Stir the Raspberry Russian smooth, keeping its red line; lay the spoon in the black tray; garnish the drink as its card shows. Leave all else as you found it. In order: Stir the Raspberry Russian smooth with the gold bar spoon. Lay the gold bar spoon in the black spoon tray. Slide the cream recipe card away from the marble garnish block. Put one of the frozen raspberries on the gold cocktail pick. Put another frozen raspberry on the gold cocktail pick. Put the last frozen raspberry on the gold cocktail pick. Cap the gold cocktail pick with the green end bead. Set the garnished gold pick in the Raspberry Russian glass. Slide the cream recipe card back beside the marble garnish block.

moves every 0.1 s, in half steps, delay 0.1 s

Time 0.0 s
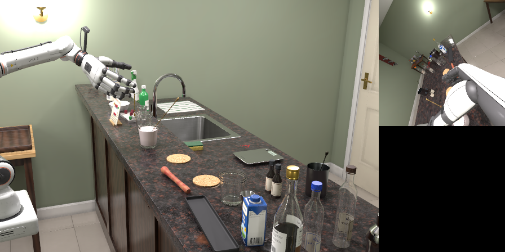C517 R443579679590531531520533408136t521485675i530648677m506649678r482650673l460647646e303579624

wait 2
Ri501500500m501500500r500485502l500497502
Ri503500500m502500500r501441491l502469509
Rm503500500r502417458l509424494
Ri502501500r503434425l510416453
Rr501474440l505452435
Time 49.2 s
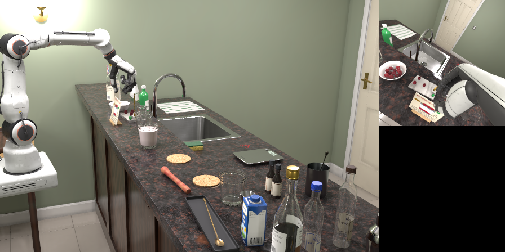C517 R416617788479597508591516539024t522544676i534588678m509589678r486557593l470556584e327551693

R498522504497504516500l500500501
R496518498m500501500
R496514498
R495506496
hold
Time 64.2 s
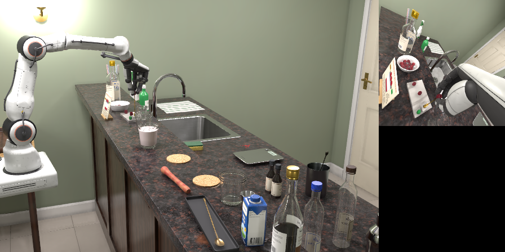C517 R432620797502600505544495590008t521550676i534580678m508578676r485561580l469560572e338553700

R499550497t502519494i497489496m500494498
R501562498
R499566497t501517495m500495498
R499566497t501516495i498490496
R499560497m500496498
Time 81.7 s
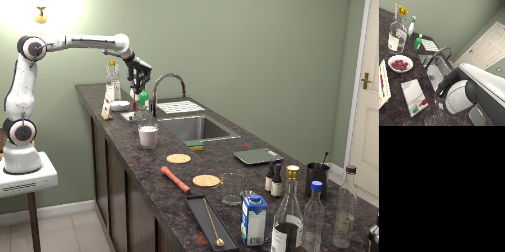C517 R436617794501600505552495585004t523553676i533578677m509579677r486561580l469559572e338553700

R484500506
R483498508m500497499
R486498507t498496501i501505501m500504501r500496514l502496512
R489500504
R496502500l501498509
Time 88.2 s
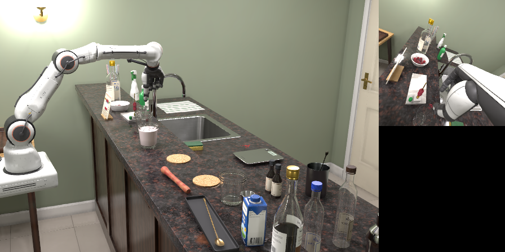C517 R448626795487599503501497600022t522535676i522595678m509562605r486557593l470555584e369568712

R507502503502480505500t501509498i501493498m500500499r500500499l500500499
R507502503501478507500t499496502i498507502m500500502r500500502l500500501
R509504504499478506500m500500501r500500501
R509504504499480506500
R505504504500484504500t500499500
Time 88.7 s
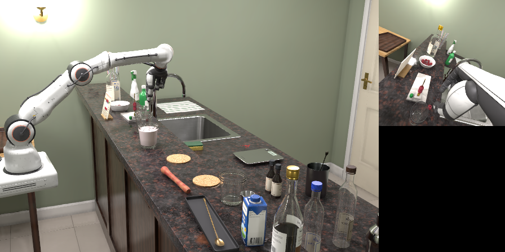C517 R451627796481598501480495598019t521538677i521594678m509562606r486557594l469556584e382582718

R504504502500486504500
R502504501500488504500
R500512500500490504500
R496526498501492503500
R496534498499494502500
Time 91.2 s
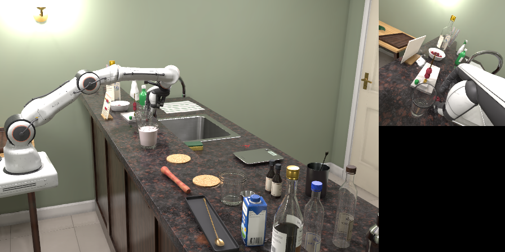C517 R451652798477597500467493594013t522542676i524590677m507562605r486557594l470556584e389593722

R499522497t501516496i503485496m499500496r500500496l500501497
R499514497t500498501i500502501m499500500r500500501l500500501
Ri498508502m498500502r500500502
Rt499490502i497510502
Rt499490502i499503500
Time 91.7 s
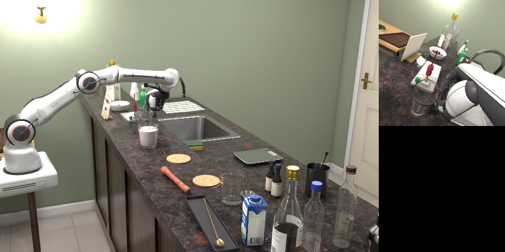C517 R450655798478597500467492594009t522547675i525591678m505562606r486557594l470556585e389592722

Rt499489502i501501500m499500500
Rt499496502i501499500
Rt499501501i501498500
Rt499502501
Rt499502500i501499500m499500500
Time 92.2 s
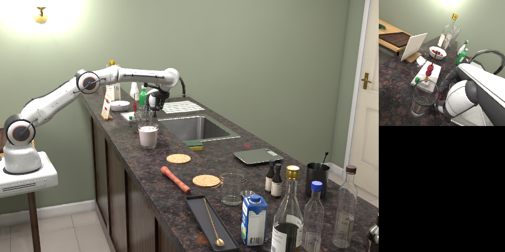C517 R451655798478598500467492594007t522547676i527589678m505562606r486557594l470556585e389592722

Ri501498500m498500500
Rt499501500
hold
Ri501497500m499500500
Rm498500500
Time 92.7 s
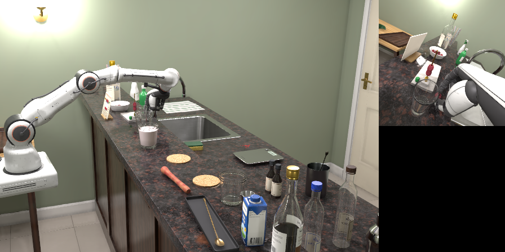C517 R451655798478598500467493594005t522548676i528587678m503562605r486557594l470556585e389592722

Rt499502499i501499499
Rt500513496i500490496m501500497r500500497l501500497
Rt501523493i501481493m502499495r500500496
Rt503532488i501472488m503499495r500500496l501501496
Rt504531487i498469486m503500495r500500496l501501496
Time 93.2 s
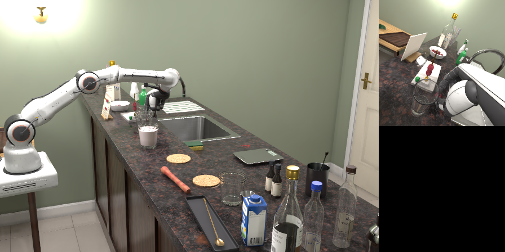C517 R451656798478598500467493594000t521553675i534583677m504561601r486557591l470556582e389592722

Rt507527488m502500495r500500496
Rt506511495i496489495m502500496r500501496l500501497
Rt506480508i498515507m501500504r500500503l500499502
Ri498516506r500499505l500499503
Rt507482507i496515505m501501508
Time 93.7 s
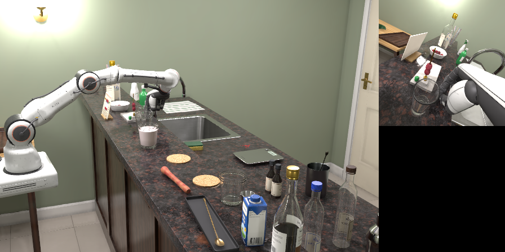C517 R451656798478597500467492594000t514562672i528575676m507561599r486557589l470556580e389593722

Rt506489503m500500503r500500503l500500502
Rt505491502i499501500m500500503l500500503
R499498497t504492502i497500500m501500502r500501502
Rt503492502
Rl501500501
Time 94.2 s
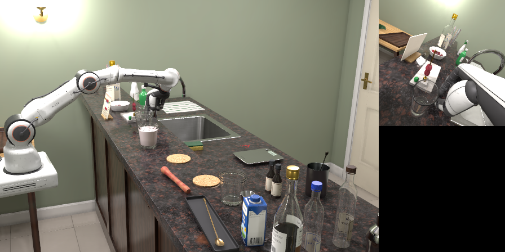C517 R451655798478598500467492594004t523548677i523585678m508562605r486557593l470556584e389593722

hold
Rt500497501
R499498497
R497490497t499498501
R498476499501502498500t499499500
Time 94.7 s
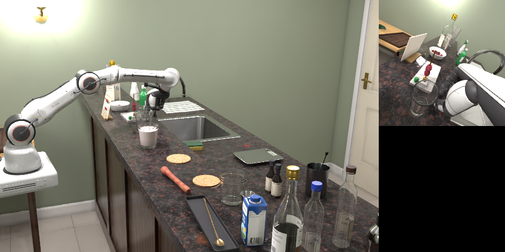C517 R451655798478597500467492594007t523545678i522584678m509562606r486557594l470556584e389593722

R499456502502506496500t498503499
R499444508502510495500t499504499
R500436520501518492500
R502436529502522490500
R503438532503522488500
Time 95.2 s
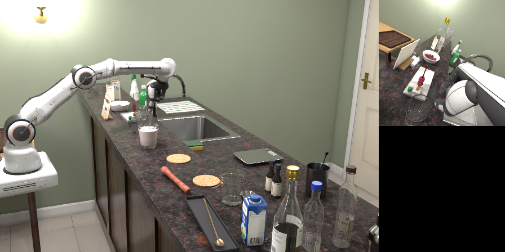C517 R452640803483599504478493597004t522548677i522584678m509562606r486557594l470556584e383585721

R503448528503518488500
R501462518504514491500
R500476509502508495500
R499488502502504496500
R500496500
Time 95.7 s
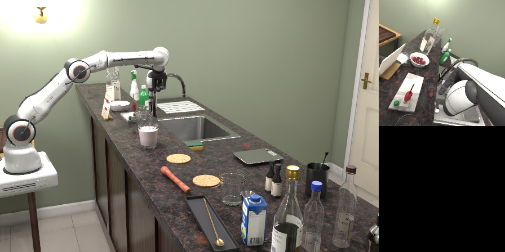C517 R453632808491599506489493599004t522548677i522584678m509562606r486557594l470556584e378579720

hold
hold
Ri500501500
Rt499491502i500513503m500501508
Rt499470504i500528504m498505533
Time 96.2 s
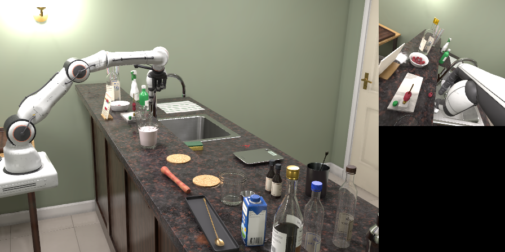C517 R453632808491599507489492599005t522548677i522585678m509562606r486557594l470556584e378579720

Rt500455502i508551501m496548564
Rt501454497i507541498m500581558
Rt501466494i505528495m502573529
Ri505514496m502539504
Rt500492498m501513500
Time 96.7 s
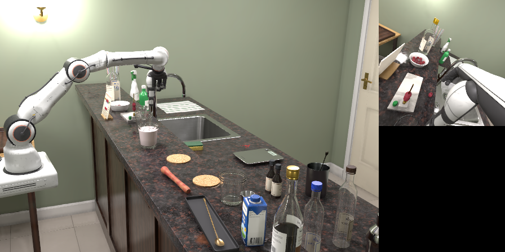C517 R453632808491599507489492599136t522487676i530645678m509645678r486557594l470556584e378579720

Ri503504499
hold
hold
R497500501500502500500t500504501i500492501m500496499
R496502505498506499500t500509501i500486501m500490499
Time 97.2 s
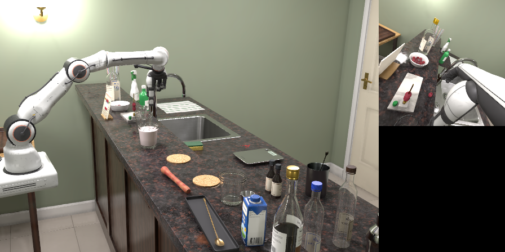C517 R453632808491599507489492599136t522484675i533649677m509649678r486557594l470556584e378579720

R492504508499508497500t500513501i500486501m500488500
R491504509499508497500t500513500i500488500m500487500
R494504508499510497500t499512500i500488500m500487500
R494504508499510497500t499512500i500489500m500488500
R494504508499508497500t500513500i501488500m500488500
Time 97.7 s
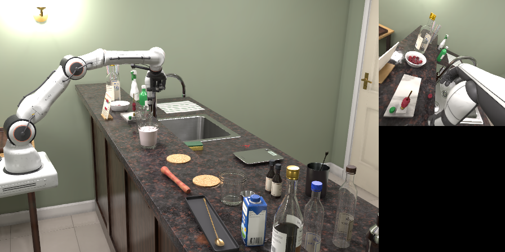C517 R451634811493600506498494600098t521506677i533623678m508627678r486557594l470556584e374575720

R493504510499508497500t500512500i501488500m500488500
R493504510499510497500t500510500i500488500m500488500
R494504508500510496500t500510500i500488500m501488500
R494502508500508496500t500510500i500488500m501488500
R492502508499508497500t500509500i500495500m500488500
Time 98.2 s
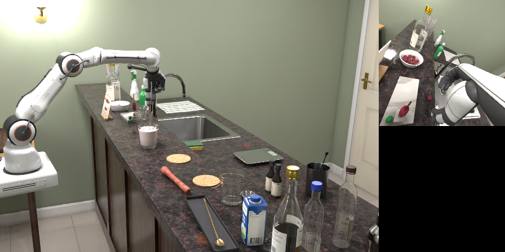C517 R450635814496600505507495600060t521524677i534603678m509607678r486557594l470556584e370573720

R494504508499510497500t500509500i500496500m500495500
R494504508499510497500t500503500m500496500
R494502508499508497500t500503500
R493504510499508497500t500502500i500498500
R493506510499508497500t501511498i499494499m500495499r500500497l500500497
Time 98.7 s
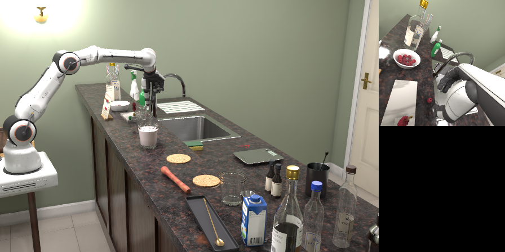C517 R449637817498600504515497599046t521532677i534599678m509599678r486557594l470556584e367571721

R494506508500508496500t500502500i500499500m500499500r499500500l500499500
R495508507500508496500i500502500m500501500r500500501
R492512508499508497500l500500502
R493516506498506499500
R497518501500504500500
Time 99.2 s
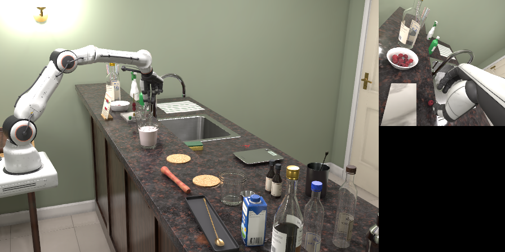C517 R448640820500600502522498598043t521534677i534599678m509599678r486557594l470555585e364569721

R498518499501502498500
R499518497
R499518497
R499518497
R499516497
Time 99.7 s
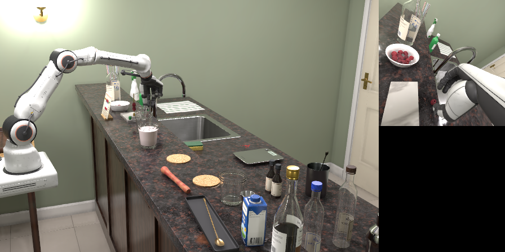C517 R448646820501600502523498597044t521534677i534599678m509599678r486557594l470556585e364569722

R499516497
R499514497
R499510497
hold
hold
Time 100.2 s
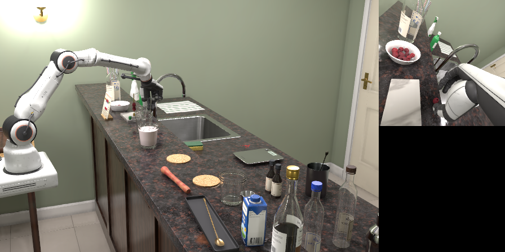C517 R448650820501600502523498597044t521534677i534599678m509599678r486557594l470556585e365570722

hold
hold
hold
R501502492499502502500
R503506488
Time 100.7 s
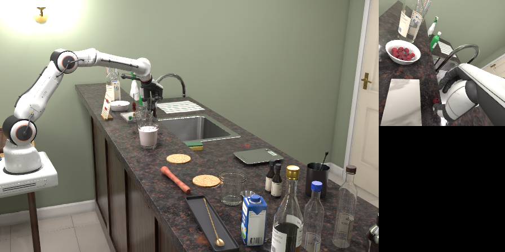C517 R448650820500600502524498597044t521534677i534599678m509599678r486557594l470556585e365570722

R504512491
R500512496
R499508497
hold
R499498497
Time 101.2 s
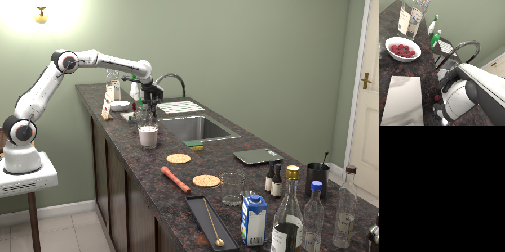C517 R448653819500600502524498597044t521534677i534599678m509599678r486557594l470556585e365570722

hold
R499500497t500504500i500498500m500498500
R499508497t500509500i500492500m500492500
R499516497t500513500i500489500m500489500
R499514497t500512500i500488500m500489500
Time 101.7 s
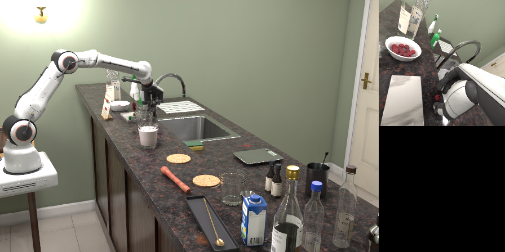C517 R448654819500600502524498597032t521540677i534594678m509593678r486557594l470556585e365570722

R499508497t500504500i500495500m500497500
Rt501509498i499496499m499496499r500500498l500500498
Rt502521493i498490497m499490496r500500496l501500496
Rt504533487i498484494m499484493r500500496l501501496
Rt504531487i497482493m499487494r500500496l501501496
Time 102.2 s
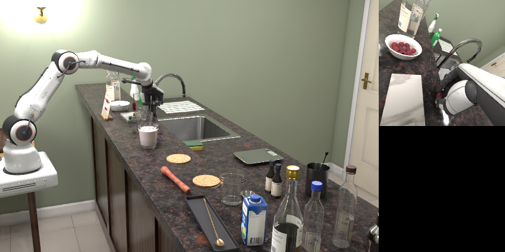C517 R449656819500600502524498597006t521555675i534585678m508578674r486557590l470556581e366571722

Ri496479493m500491497r500500496l501501496
Ri496478492m500494498r500500496
R497500497t505528488i496477492m500494498r499501496l500501497
R497490497m500493497r499501496l500501497
R498472495t504526490i495478492m500494498r500501496l500501497
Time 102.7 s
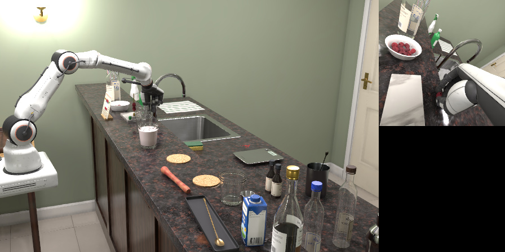C517 R448655819500600502524498597003t521556674i535585678m508577674r486557585l470558576e366571722

R495442487t504523491i495479492m500495498r500501497l500501497
R491416476502500501500t504521493i495481493m500496499r500502497
R485402465t504518493i496484494m500498499l500501498
R480402456t503516495i497485495m500499500r499502499
R474406449502500501500t503513495i497486495m501500500r499502499
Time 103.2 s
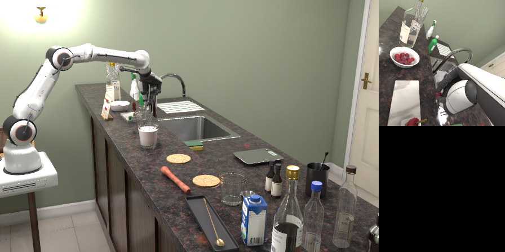C517 R446637814500600503524497597004t521556675i534586679m508577675r486559580l469559572e361566718

R471410441t503512496i497484494
R464424434502500501500t503511496i497485495m500501500
R461446435t502512496i497484494
R467468446500500500500t502513495
R476486465t503515495i496483494m500499500
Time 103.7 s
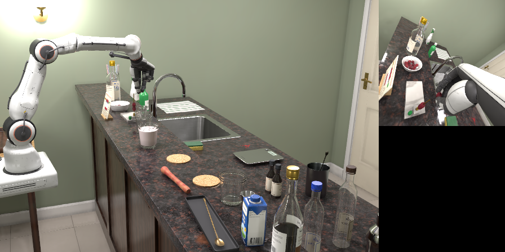C517 R437617797501600506524494597005t521555675i534585678m508577675r486561579l469560572e346556704

R488498484t504517494i496482494m500498500
R496500494t504519493i496481493
Rt504520493i497480493m500498500
Rt503513496i497483494m500501501r500501499
Rt503510497i497484495m500502501
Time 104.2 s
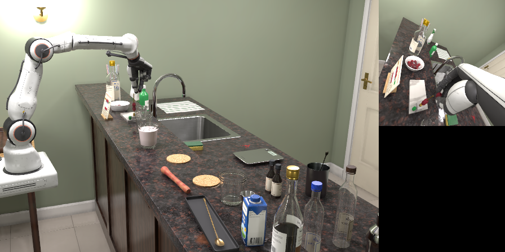C517 R435617795501600505524495597004t521555675i535585679m508577676r486561579l469560572e345555703

Rt503510497i497487495
Rt503509497m501503501
hold
R497496497502500501500t504509498
R490496493506500501500t504511497i497486495m500500501
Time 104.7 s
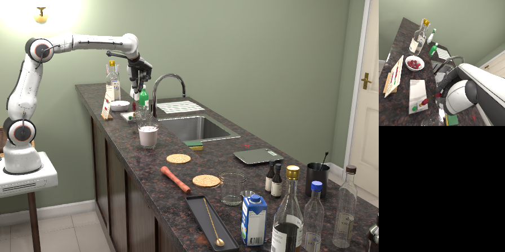C517 R435617795500600505524495597007t521553676i534584678m509579676r486561579l469560572e345555703

R483496490511500500500t504513496m500499500
R481496489513500501500i497486495
R484494493511500500500
R489498495506500501500t505512496
Rt505511497i497487496m500501501
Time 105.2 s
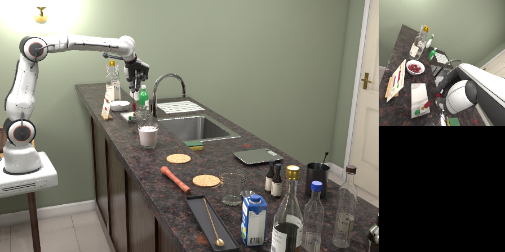C517 R432616794500599514524486596007t521553676i534584678m509578676r486561579l469560572e341553699

hold
hold
Rt504511497i498488496
Rt504509497i498489496m500502500
Rt503508498i498490497m500502501
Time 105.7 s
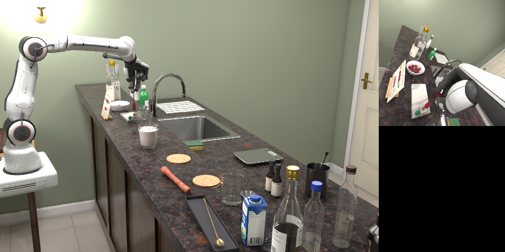C517 R431616794500599514524486596007t522553676i535584678m509578677r486561579l469560572e340553699

hold
Ri497488496
R500498500i497489497
R501498503t503508498i498491497
Rt503507498
